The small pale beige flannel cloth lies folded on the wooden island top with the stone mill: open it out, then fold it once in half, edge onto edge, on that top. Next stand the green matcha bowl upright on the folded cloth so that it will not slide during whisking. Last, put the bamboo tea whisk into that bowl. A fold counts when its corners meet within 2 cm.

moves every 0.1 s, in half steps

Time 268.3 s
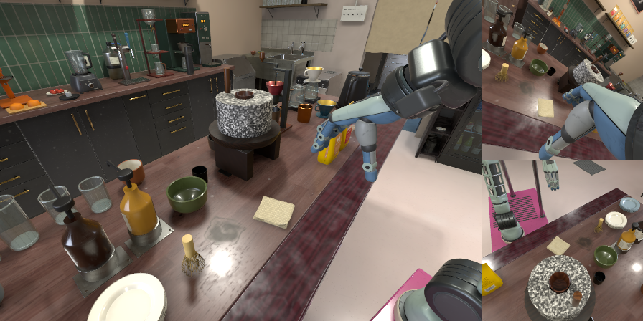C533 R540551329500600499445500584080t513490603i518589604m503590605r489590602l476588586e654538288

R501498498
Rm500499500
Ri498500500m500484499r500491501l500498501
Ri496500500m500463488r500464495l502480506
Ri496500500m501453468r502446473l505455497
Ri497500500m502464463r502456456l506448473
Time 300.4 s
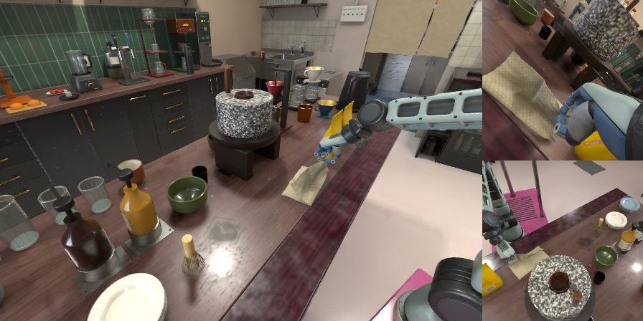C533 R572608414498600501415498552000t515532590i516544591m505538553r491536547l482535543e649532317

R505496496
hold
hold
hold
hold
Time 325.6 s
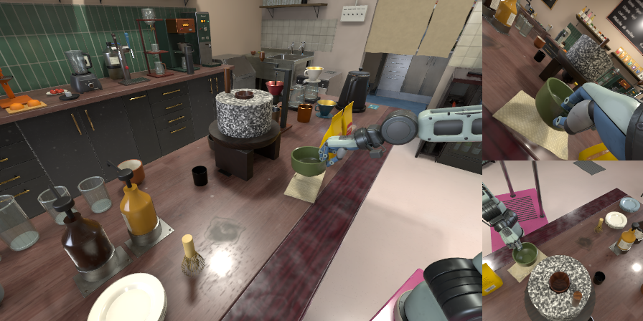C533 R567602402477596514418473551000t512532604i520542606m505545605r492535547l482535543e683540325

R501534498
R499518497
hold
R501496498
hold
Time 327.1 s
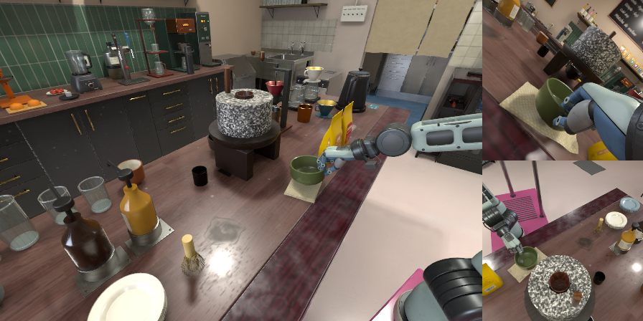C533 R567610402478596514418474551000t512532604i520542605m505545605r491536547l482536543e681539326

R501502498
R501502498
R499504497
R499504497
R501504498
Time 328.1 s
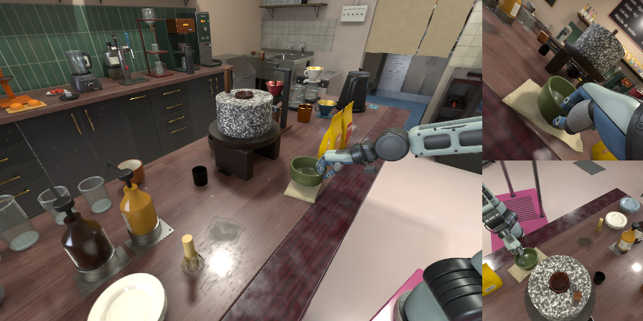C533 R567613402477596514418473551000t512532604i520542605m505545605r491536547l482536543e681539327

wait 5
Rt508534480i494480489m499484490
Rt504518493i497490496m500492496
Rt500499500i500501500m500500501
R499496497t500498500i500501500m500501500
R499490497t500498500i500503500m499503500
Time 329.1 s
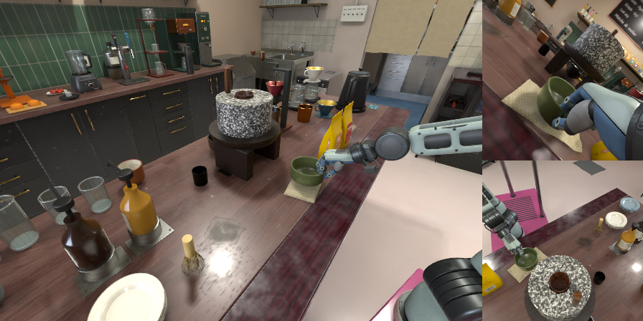C533 R567612402477596514418473551002t512530605i520544606m505546606r491536547l482536543e681539327

R501474498t500497499i500505500m500504499
R499456497t500493500i500511500m500509500r500499502l500499502
R496434495t501484500i500520500m500516500r500498503
R488420488t501485500m500515500r500498505l501498504
R461438468498500496500t500491500r500500504l500499502
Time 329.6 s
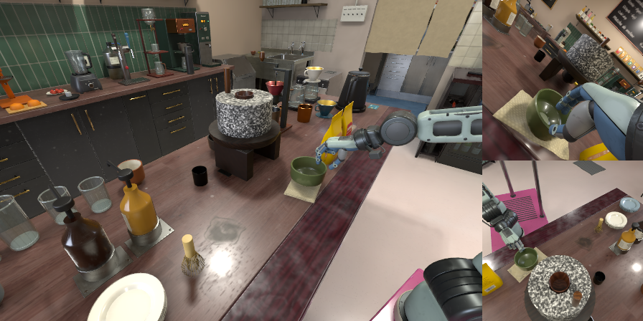C533 R566599401477596514418473551032t513516604i520561606m505561605r491534550l482534545e683540323

R430464445497500494500t500497500r500500503
R416484434496500491500l500500501
R416490434495500492500r500500502
R417490432497500494500l501500501
R417490432497500494500r500500502l500500501
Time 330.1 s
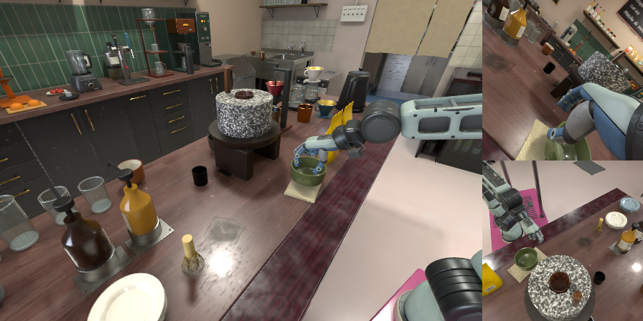C533 R544593385484598510417481552039t513513604i520565606m505565605r491534554l482534547e666535319

R414490433497500494500l500500501
R414492433494500494500l500500501
R415492431494500494500l501500501
R417490432497500494500
R417490432497500494500
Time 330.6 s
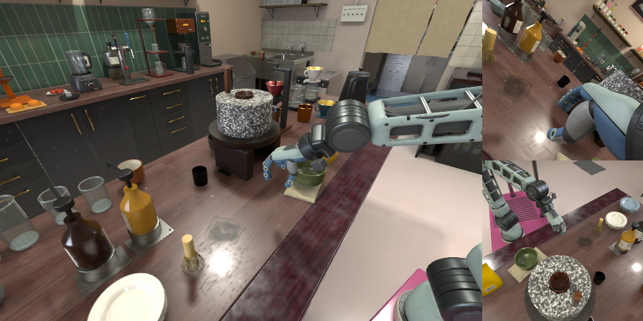C533 R521591366491599506416489553039t513513604i520565606m505565605r491534555l482533549e647532320

R415490431497500494500l500500501
R416490434497500494500
R416490434494500494500
R417492432494500494500l500499501
R416494434497500494500
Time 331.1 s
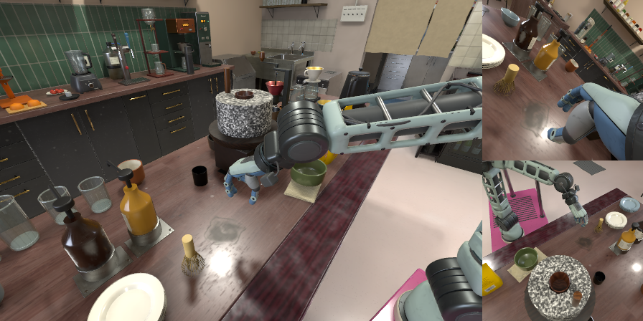C533 R499589350497600502415496553039t513513604i520565606m505565605r491534555l482533550e626532325

R415498436498500496500
R417504437498500499500e412518499
R419508441
R427510447
R445508463500500500500
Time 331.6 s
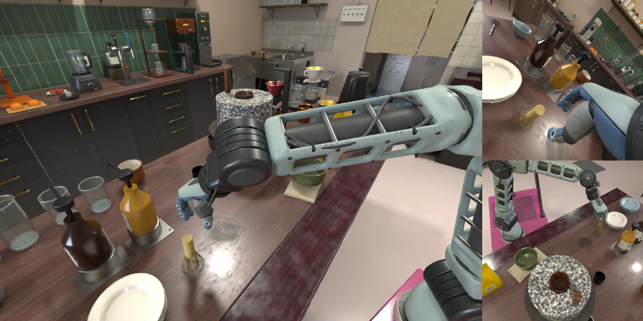C533 R474591332500600500415500553039t513513604i520565606m505565605r491534555l482533550e603537326

R464506474
R485502486
hold
hold
R503498499
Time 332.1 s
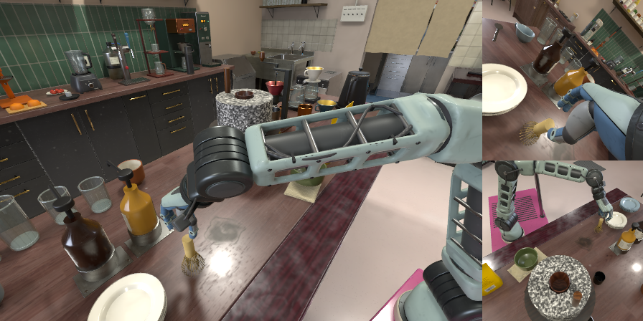C533 R469592329500600500415500553039t513513604i520565606m505565605r491534555l482533550e597539326

hold
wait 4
R508510498
R513524498
R509534496
R504540498
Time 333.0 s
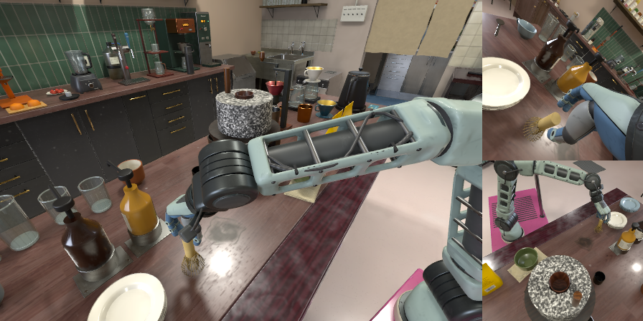C533 R471598328500600500415500553039t513513604i520565606m505565605r491534555l482533550e598539325

R503534499
R503524499
R501512498
R501502498
hold
hold
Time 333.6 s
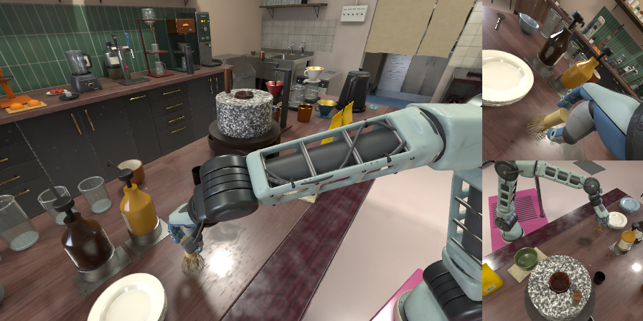C533 R471603328500600500415500553039t513513604i520565606m505565605r491534555l482533550e598539325

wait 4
Rt500505500i500494499m500496500
R501498498
Rt500505500i500495500m500496500
Rt500504500i500496500m500496500
Rt500504500i500496500m500496500
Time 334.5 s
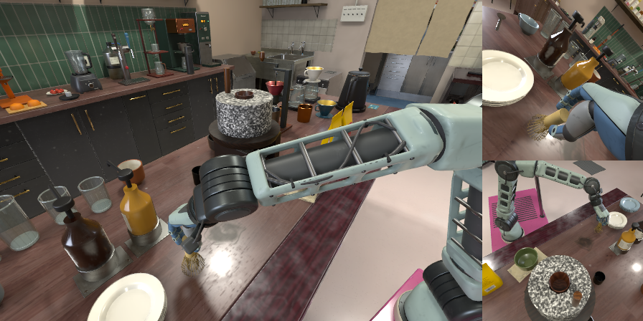C533 R470603328500600500415500553027t513519605i520558605m505560605r491534555l482533550e597539325

Rt500504500i500495500m500496500
Rt500504500i500496500m500496500
Rt500504500i500496500m500496500
Rt500504500i500495500m500496500
Rt500499500i501500500m500496500
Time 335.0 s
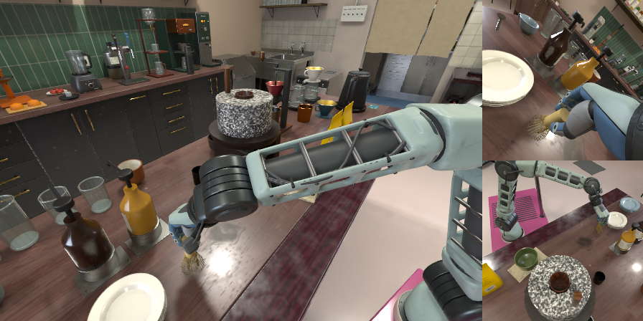C533 R470603328500600500415500553018t513523605i520553606m505554605r491534555l482533550e597539325

Rt500499500i500501500m500496500
Rm500495500
Rt500508498i499496499m500499499l501500499
Rt501514497i499493499m500498499r500500497l501500498
Rt501510498i500495499m500500499
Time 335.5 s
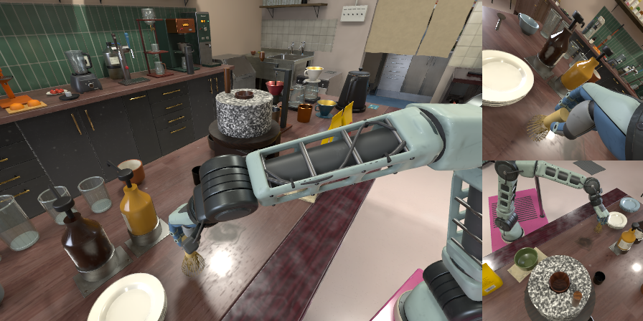C533 R470603328500600500415500553016t513524604i520553606m505552605r491534554l482533549e597539325

Rt501509498i499495499m500497499l501500498
Rt501510497i499494498m500496498r500500498l501500498
Ri499493498r500500498
Rr500500498l500500498
Rr500500498l500500498
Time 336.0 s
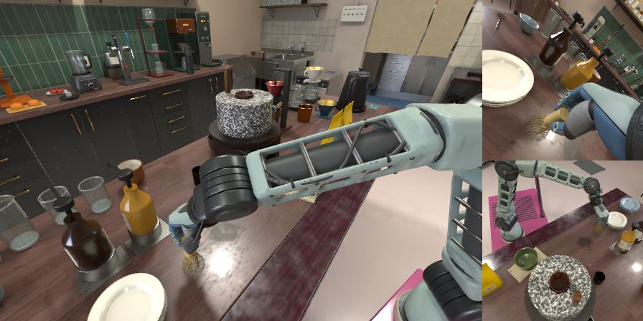C533 R470603328500600500415500553015t513524604i520553606m505552605r492534551l482533546e597539325

Rr500500498
hold
Rr500501498l500501498
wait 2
R503478499
R504456500r500501499l500501499
R512444507
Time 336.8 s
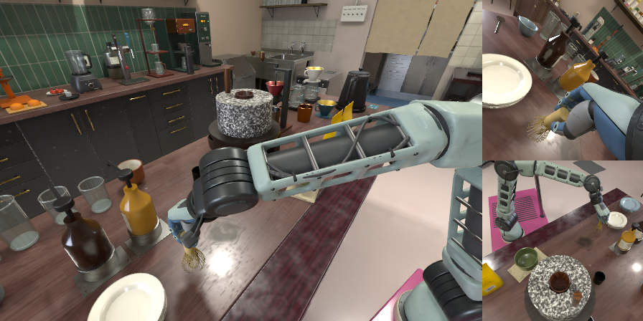C533 R471599328500600500415500553015t512524604i521553606m505552605r492535548l482534543e598539325

R523440516
R542434532
R555434544
R565450555
R572468566
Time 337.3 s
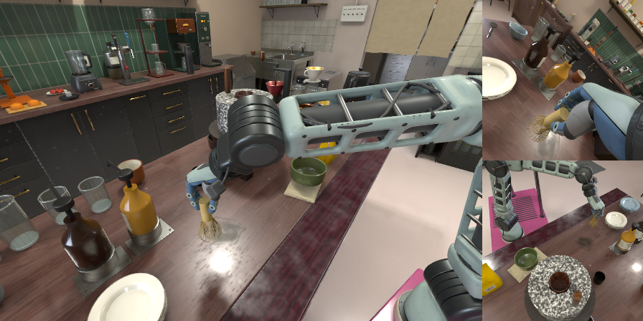C533 R482583338500600500415500553015t512524604i521553606m505552605r492535547l482535543e611535327

R575482570
R575492570
R576496573
R576496573501498498500
R576496573t502510498r500501499l500501500
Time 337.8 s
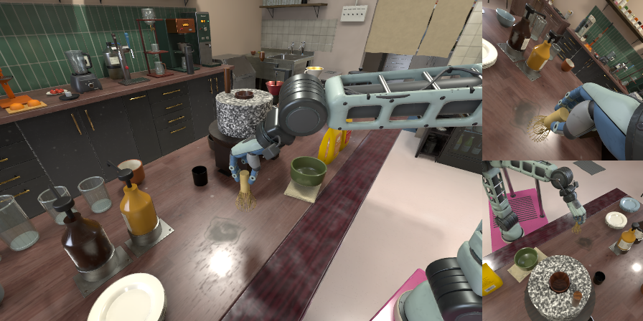C533 R503581358500600500415500553015t512524604i521553606m505552605r492535547l482535543e630532325

R575494570500500500500
R575494570
R574496572
R572498571
R575496570
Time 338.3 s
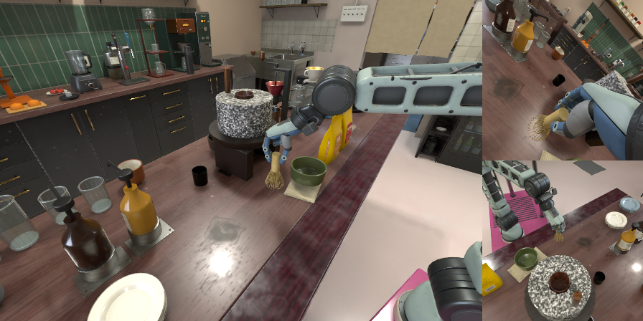C533 R524580378500600500415500553015t513524605i521553606m505552605r492536547l481535543e643532322

R576496573
R574496572
R574498572
R574498572
R565500566
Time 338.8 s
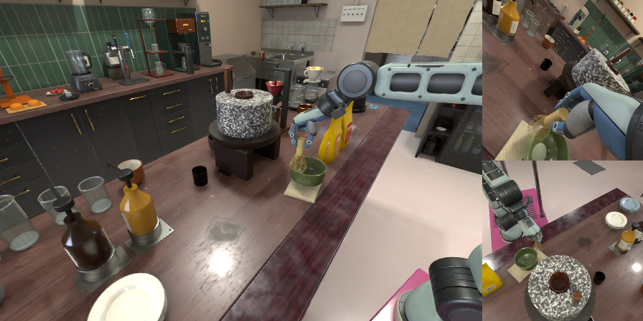C533 R545580398500600500415500553015t513524605i521553606m505552605r492536547l481535543e650532320

R559500561
R545500545
R529500529
R515498514
R505498503
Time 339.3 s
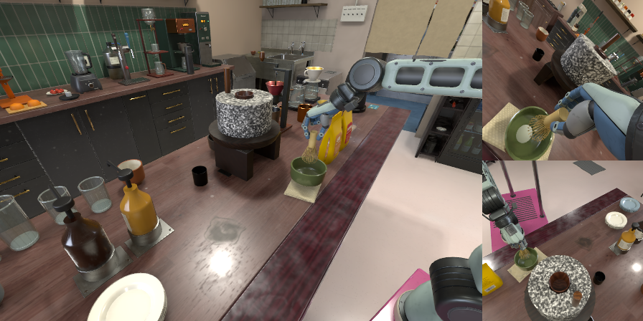C533 R556580410500600501415500553015t513524605i521553606m505552605r492536547l481535543e651532321

Ri498492497
R501498498498500499500
hold
R499498497
hold
